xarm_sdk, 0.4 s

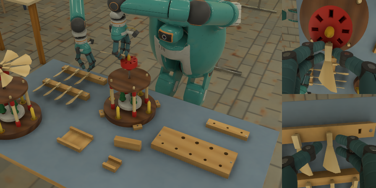R 357 -373 835, -3 7 -100, -4 100 7, 22, tips 0 -20 145, 12 19 147, -12 19 147. L 457 -72 1046, -9 -2 -100, 99 10 -9, 12, tips 0 14 144, 12 -15 146, -12 -15 146. Base. Camera 1414 628 1709, -68 -43 -59, -53 85 0
right.set_servo_cartesian([357.0, -373.1, 835.3, 176.0, -1.6, -177.3])
right.set_gripper_position(148)
right.move_thumb(0.0, -20.1, 145.3)
right.move_index(11.5, 18.8, 146.8)
right.move_middle(-11.5, 19.0, 146.5)
left.set_servo_cartesian([457.4, -71.9, 1046.5, -174.6, 0.5, 95.9])
left.set_gripper_position(78)
left.move_thumb(0.0, 14.0, 143.8)
left.move_index(11.5, -14.6, 145.8)
left.move_middle(-11.5, -14.5, 146.3)
base.move(0.0, 0.0, 0.0)

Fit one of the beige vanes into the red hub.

right.set_servo_cartesian([357.1, -373.1, 835.5, 176.0, -1.6, -177.3])
right.move_thumb(0.0, -19.6, 145.4)
right.move_index(11.5, 19.1, 146.9)
right.move_middle(-11.5, 18.7, 146.4)
left.set_servo_cartesian([472.7, -71.0, 1055.1, -174.6, 0.6, 95.8])
left.set_gripper_position(102)
left.move_thumb(0.0, 16.8, 144.3)
left.move_index(11.5, -15.6, 145.8)
left.move_middle(-11.5, -16.5, 146.2)
